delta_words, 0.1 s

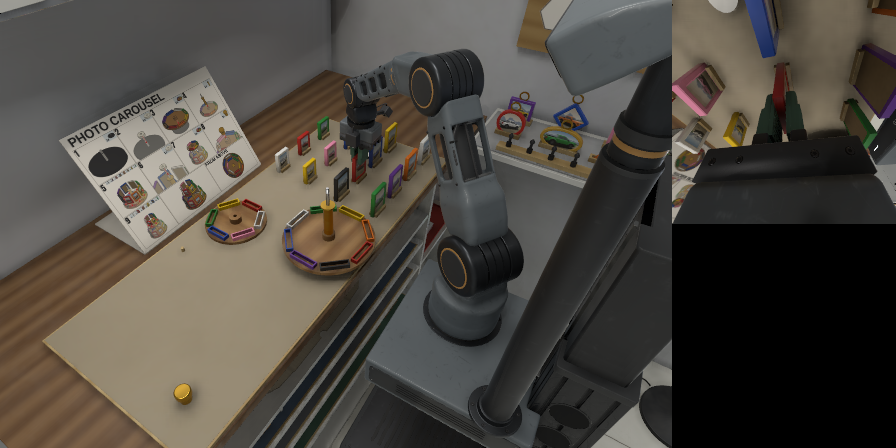R 57 686 979, 0 100 1, 83 1 -56, 9. Base. Camera 770, -1 69 72, 100 1 0

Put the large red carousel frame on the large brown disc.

R up 33 tipaway 0 close 9 B500500500
